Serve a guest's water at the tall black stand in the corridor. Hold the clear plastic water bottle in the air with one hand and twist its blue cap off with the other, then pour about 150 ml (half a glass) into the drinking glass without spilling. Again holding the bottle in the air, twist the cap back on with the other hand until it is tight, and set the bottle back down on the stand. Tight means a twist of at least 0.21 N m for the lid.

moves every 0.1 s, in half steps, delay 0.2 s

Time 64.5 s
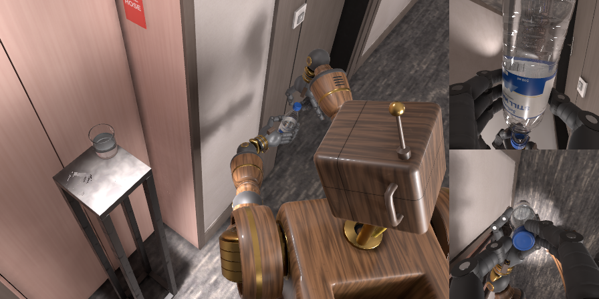C552 R579788528487599505591514461031t500475645i523509647m500523647r477601631e610743444 L574816529576503565435490575050t500536645i523469647m500468647r477468646e526779412

Rt500513496i500492496m500490497r500495504
Rt500514496i500491496m500489497r500493505
Rt500515495i500491496m500487496r500493505
Rt500516494i500492496m500485495r500493505
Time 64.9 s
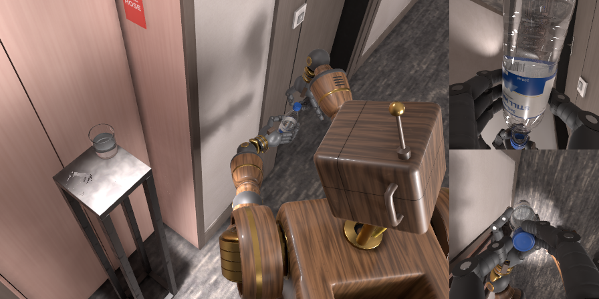C552 R579788528487599505591514461026t500477645i523505646m500521646r477597634e610743444 L574816529576503565435490575050t500536645i523469647m500468647r477467646e526779412

Rt500516494i500492496m500484495r500493504
Rr500493504
Rr500494504
Rr500493504
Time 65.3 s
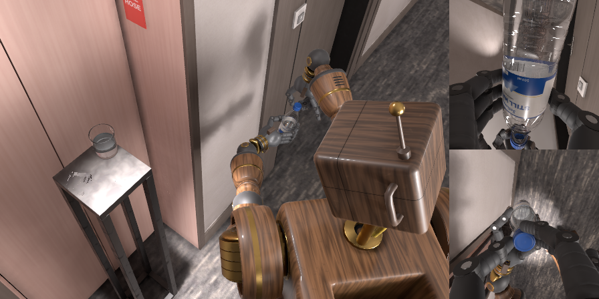C552 R579788528487599505591514461026t500478644i523504645m500521647r477588640e610743444 L574816529576503565435489575050t500536645i523469647m500468647r477467646e526779412

hold
R499496497t500516494i500493497r500498501
Rr500499500
hold
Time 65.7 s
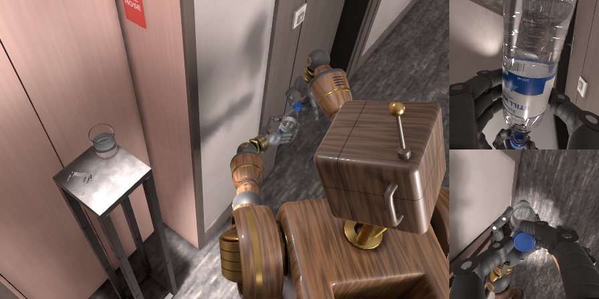C552 R579788528487599505591514461026t500478644i523504645m500521647r477581644e610743444 L574816529576503565435489575050t500536645i523469647m500468647r477467646e526779412

hold
R497496496497512501500m500483494r500497501
R496496496497524501500
R496496496497528501500 L500498500498500499500
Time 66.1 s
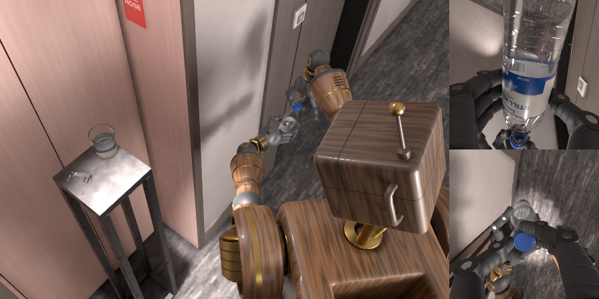C552 R578788528487599505589514457026t500478644i523503645m500521647r477579644e610743444 L574816529576503565435489575050t500536645i523469647m500468647r477467646e526779412

R496496496496528503500t500517494m500482494
R497496496496528503500t500520492i500494497m500480493
R499498497497526501500t500522490m500477491 L500498500
R499498497497516501500t500522490i500497499m500476490
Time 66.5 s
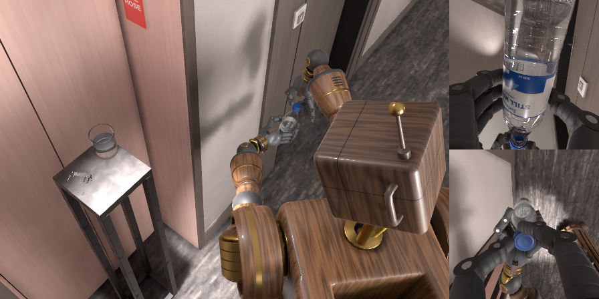C552 R578788528487599505580514441025t500479644i523500643m500522647r477577645e609744443 L574816529576503565436490576050t500536645i523469647m500468647r477467646e526779412

Ri500492495m500475490
R499496497500502500500i500492496
hold
Rt500516493i500500501m500480493
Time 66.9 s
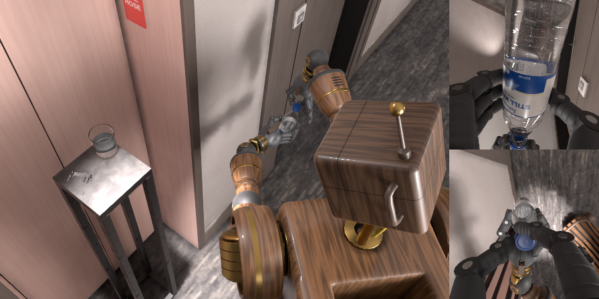C552 R578788528487599505574513434025t500480644i523494640m500523647r477577645e609743443 L574816529576503565436490576050t500536645i523469647m500468647r477467646e526779412

Rt500506498i500503501m500493498
Rt500499500i500504501m500501500
R501498498t500498500i500506502m500501500
Rt500497500i500507502m500502500
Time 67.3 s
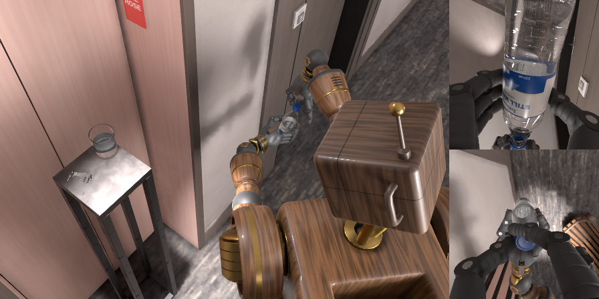C552 R577788528487599505574513434026t500480644i523490639m500524647r477577645e609743443 L574816529576503565436489576050t500536645i523469647m500468647r477467646e526779412

Rt500496500i500508502m500503500
Rt500487500i500525505m500510499r500512494
Ri500536507m500507499r500517491
Rt500493501i500538507m500502500r500518489
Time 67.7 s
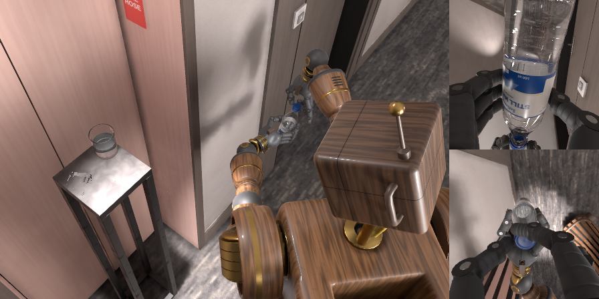C552 R578788528487599505574513433034t500476644i523495638m500527647r477578645e609743443 L574816529576503565435490576050t500536645i523469647m500468647r477467646e526779412

Rt500499501i500536503m500498500r500512491
R499494497t500497500i500515501m500502500r500509493
R502480496t500497500i500502501r500506495
R504464496t500495500i500496501m500505500
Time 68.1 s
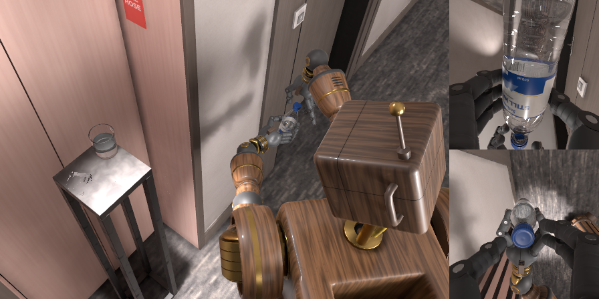C552 R578788527487599505574513433046t500467645i523538646m500531647r477597633e609744443 L574816529576503565435490576050t500536645i523469647m500468647r477467646e526779412

R506458496
R506460496t500496500i500501500m500504500r500502498
R505464498
R504468497
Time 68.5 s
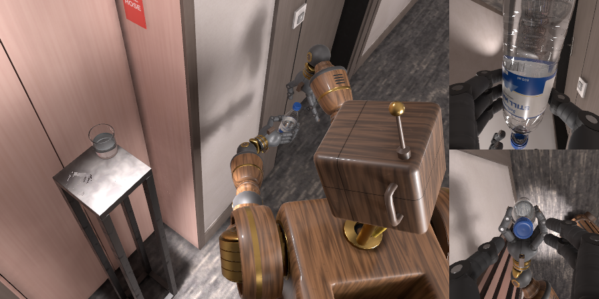C552 R578781527487599505574513433055t500463645i523537647m500536647r477601631e609742444 L574816529576503565435490576050t500536645i523469647m500468647r477467646e526779412

R502480496
hold
R501500498
hold
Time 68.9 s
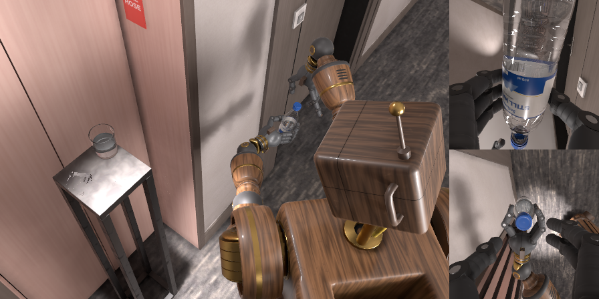C552 R579775527487599505573513433059t500461645i523538647m500538647r477601631e609741444 L574816529576503565435490576050t500536645i523469647m500468647r477467646e526779412

hold
hold
L488488485500508496500
L473476469501516489500
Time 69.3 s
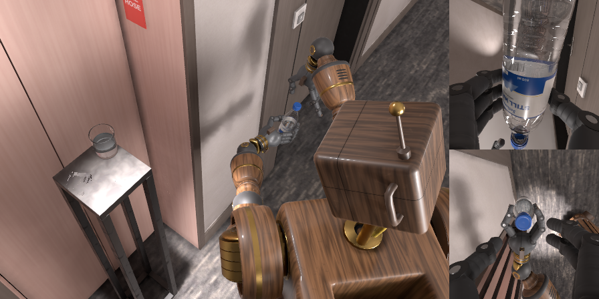C552 R579776527487599505574513433059t500461645i523538647m500538647r477601631e609741444 L574816529576503565435490576050t500536645i523469647m500468647r477467646e526779412

L461464453501522485500
L455450444500528482500
L448438434498532481500
L447428428498534481500
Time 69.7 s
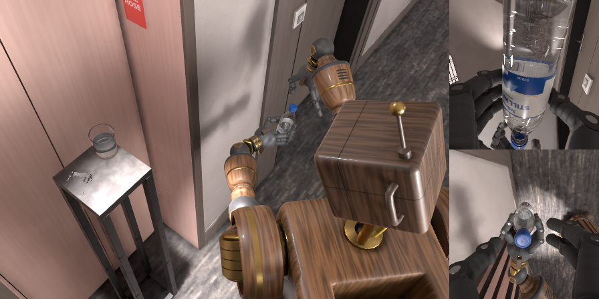C552 R579776527487599505574513433059t500461645i523538647m500538647r477601631e609741444 L568810521584497555445495583050t500536645i523469647m500468647r477467646e520785407

L448422425498536481500
L451416424496536482500
L451414424495536484500
L451416424496534485500
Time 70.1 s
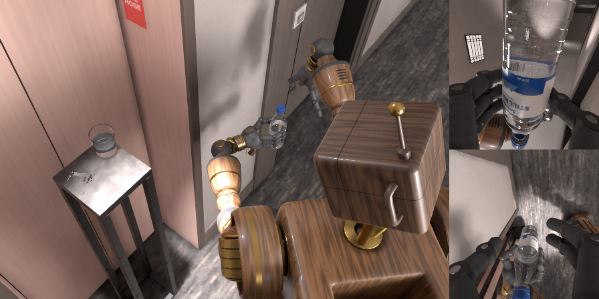C552 R579776527487599505574513433059t500461645i523538647m500538647r477601631e609740444 L557794505594485532468504595050t500536645i523469647m500468647r477467646e511789401

L453414425496534485500
L453414425496536485500
L455414424496536485500
L455414424496534487500
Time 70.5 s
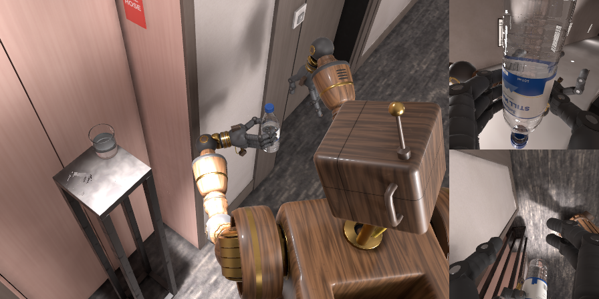C552 R579776527487599505574513433059t500461645i523538647m500538647r477601631e609740444 L546775487597476508494510599050t500536645i523469647m500468647r477467646e503790398

L453414425496536487500
L454414423496536487500
L455414424496536487500
L453414425496538487500
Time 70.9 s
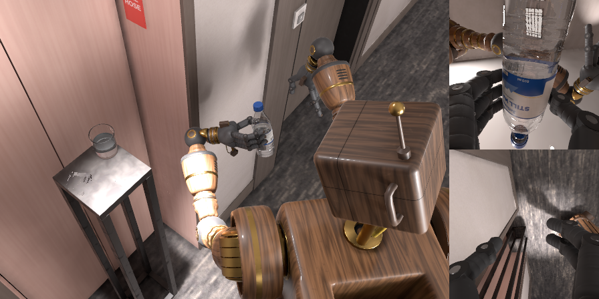C552 R579776527487599505574513433059t500461645i523538647m500538647r477601631e609740444 L536757470593467484521513597050t500536645i523469647m500468647r477467646e496790396

L453416425494540486500
L453418425494540486500
L450420426496540485500
L448422429498542486500
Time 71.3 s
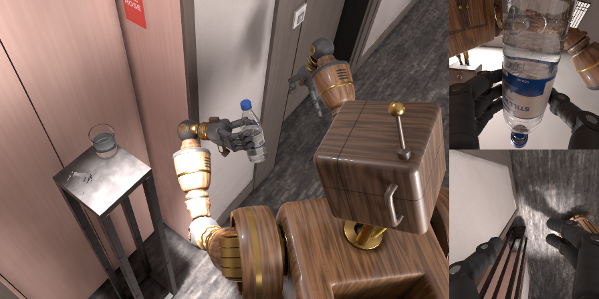C552 R579776527487599505574513433059t500461645i523538647m500538647r477601631e609740444 L525739452582458460549514586050t500536645i523469647m500468647r477467646e492789395

L448428434497542487500
L447436437497542487500
L446444443497544487500
L446450448499544488500
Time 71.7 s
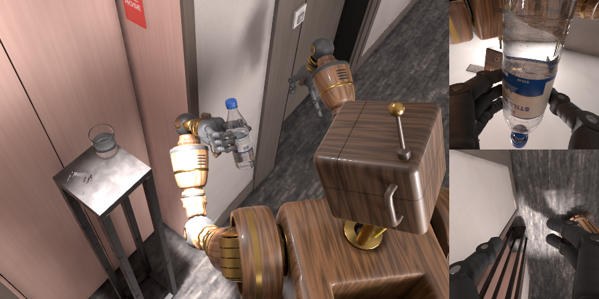C552 R579776527487599505574513433059t500461645i523538647m500538647r477601631e609741444 L514723436562451439574510567050t500536645i523469647m500468647r477467646e489788395

L445458454500542487500
L442466460502542487500
L438474467501544489500
L437482470503544490500
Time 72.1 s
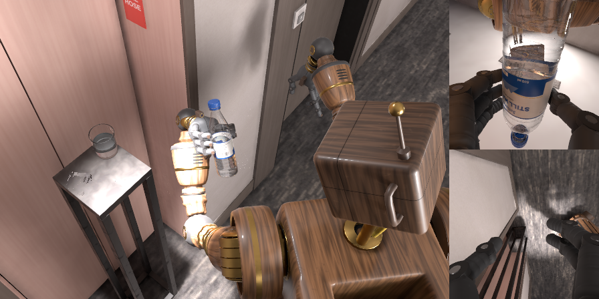C552 R579776527487599505574513433059t500461645i523538647m500538647r477601631e609741444 L501713424535447423592503540050t500536645i523469647m500468647r477467646e490787396

L436490477504544488500
L434494480505542489500
L431500485505542489500
L428506488507544490500
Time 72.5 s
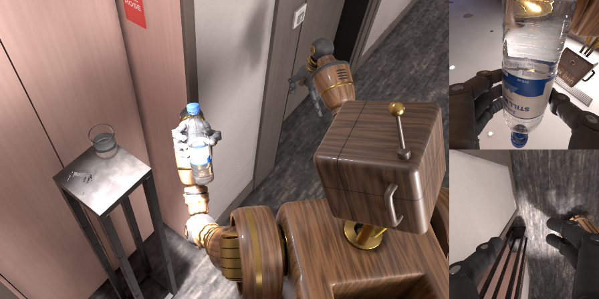C552 R579776527487599505574513433059t500461645i523538647m500538647r477601631e609741444 L484710417501450414600495504050t500536645i523469647m500468647r477467646e491788397

L426514492507542490500
L426518496509542491500
L424520500509542491500
L423522502509542491500
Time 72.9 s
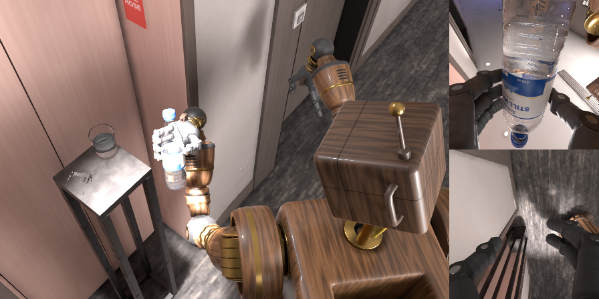C552 R579776527487599505574513433059t500461645i523538647m500538647r477601631e609741444 L467714415471457415596490473050t500536645i523469647m500468647r477467646e491789395

L423524502511542492500
L424526504512542490500
L425526507512542490500
L426528510511542492500
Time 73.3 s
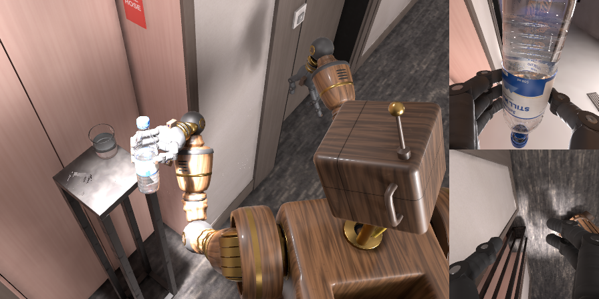C552 R579776527487599505574513433059t500461645i523538647m500538647r477601631e609741444 L450720415443466425582489444050t500536645i523469647m500468647r477467646e487790390

L427528512511542492500
L428528515511542492500
L429528516511542492500
L431530517512542490500
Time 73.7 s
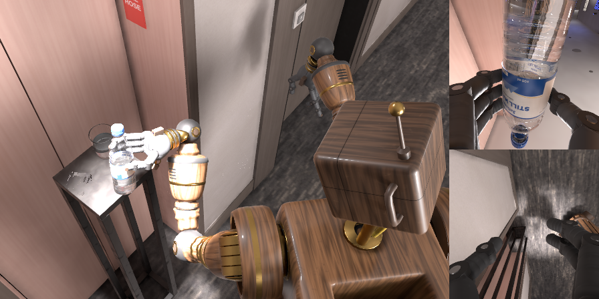C552 R579776527487599505574513433059t500461645i523538647m500538647r477601631e609741444 L435726417424475441563491423050t500536645i523469647m500468647r477467646e479791381

L436528519510542489500m500512498
L440526521509540491500
L448524523509538491500
L453522521507536490500
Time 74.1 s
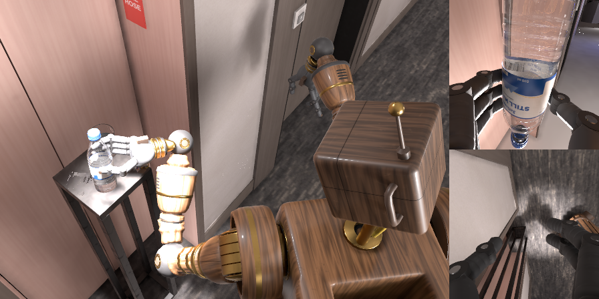C552 R579776527487599505574513433059t500461645i523538647m500538647r477601631e609740444 L420733422407485466535495407050t500536645i523469647m500468647r477467646e465787368

L461518520507532490500
L468516520507526490500
L475518519504522491500
L478522516504520493500
